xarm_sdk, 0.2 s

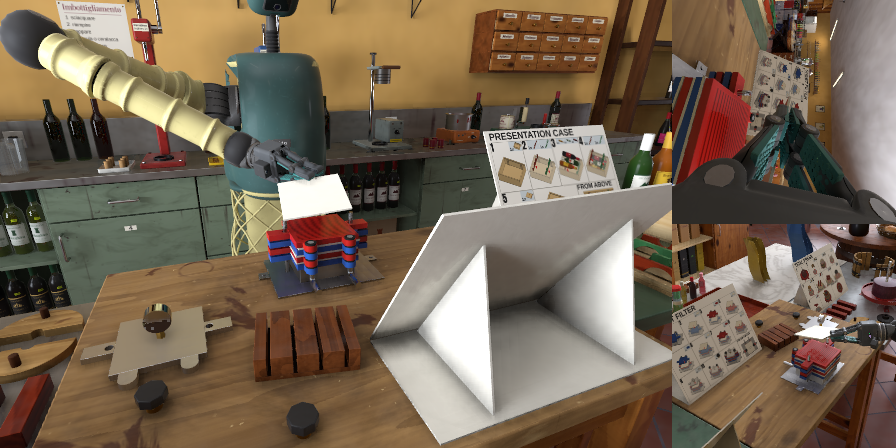R 690 14 196, 76 64 -13, 27 -13 96, 3. Base. Camera 1468 -117 388, -91 22 -36, 23 97 0
arm.set_servo_cartesian([690.0, 13.9, 195.8, 97.8, -15.4, 127.8])
arm.set_gripper_position(20)
base.move(0.0, 0.0, 0.0)

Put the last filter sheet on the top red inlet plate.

arm.set_servo_cartesian([668.2, 14.4, 163.3, 95.2, -8.8, 133.3])
arm.set_gripper_position(0)
base.move(-0.1, 0.0, 0.0)
